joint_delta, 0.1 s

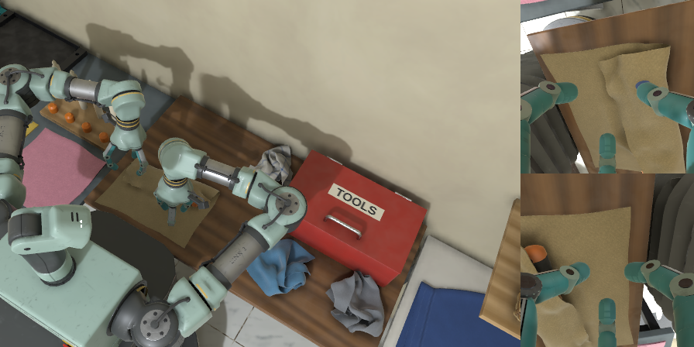R joints 97 20 -86 120 142 -110 -11, 340 -31 88, -14 1 -99, -83 54 12, 39, tips 0 -28 147, 24 14 146, -24 13 146. L joints 97 40 -88 112 -108 117 53, 398 162 88, -24 -5 -97, 92 32 -24, 64, tips 0 40 147, 35 -20 147, -34 -20 147. Torso joints 237. Base. Camera -85 -412 1232, 49 18 -85, 49 -87 10

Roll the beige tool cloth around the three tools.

R521513481542475533588501t500500499i500500500m500500500 L498484494470520505443501t500500500i500500500m500500500 B500500500
